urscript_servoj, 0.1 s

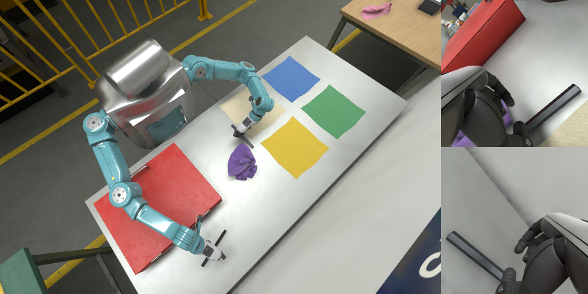R joints 91 17 -76 42 -112 52 -169, 750 -167 44, 0 0 -100, 96 28 0, 15, tips 17 26 106, 17 68 107, 6 44 75. L joints 28 58 -9 115 97 -90 -57, 400 290 44, 0 0 -100, 0 100 0, 15, tips 17 -26 107, 17 -69 108, 6 -43 75. Torso joints 210. Base. Camera 742 -74 1039, -33 21 -92, 62 79 -4
servoj([1.5808, 0.2888, -1.3185, 0.7360, -1.9578, 0.9138, -2.9575]) # right
rq_move(215) # right
set_thumb([0.017, 0.026, 0.106]) # right
set_index([0.017, 0.068, 0.107]) # right
set_middle([0.006, 0.044, 0.075]) # right
servoj([0.4834, 1.0166, -0.1565, 2.0120, 1.6891, -1.5756, -0.9877]) # left
rq_move(214) # left
set_thumb([0.017, -0.026, 0.107]) # left
set_index([0.017, -0.069, 0.108]) # left
set_middle([0.006, -0.043, 0.075]) # left
set_torso([0.210])
set_base([0.000, 0.000, 0.0000])

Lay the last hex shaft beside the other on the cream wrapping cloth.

servoj([1.5776, 0.2870, -1.3191, 0.7321, -1.9578, 0.9096, -2.9594]) # right
set_thumb([0.017, 0.025, 0.106]) # right
set_middle([0.006, 0.043, 0.075]) # right
servoj([0.4775, 1.0148, -0.1578, 2.0124, 1.6841, -1.5708, -0.9910]) # left
set_thumb([0.017, -0.025, 0.107]) # left
set_index([0.017, -0.068, 0.108]) # left
